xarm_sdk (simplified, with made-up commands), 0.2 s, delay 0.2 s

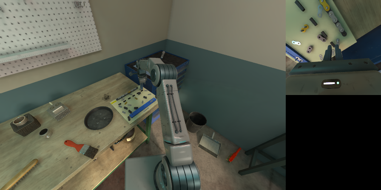R 705 75 59, 0 1 -100, 100 7 0, 10. Base. Camera 5 142 643, 71 -8 -70, -11 -99 0
arm.set_servo_cartesian([704.7, 74.9, 59.1, 180.0, -0.3, 93.9])
arm.set_gripper_position(79)
base.move(0.0, 0.0, 0.0)

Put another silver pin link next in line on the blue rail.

arm.set_servo_cartesian([720.8, 81.0, 55.6, 180.0, -0.3, 90.9])
base.move(-0.1, 0.0, 0.0)
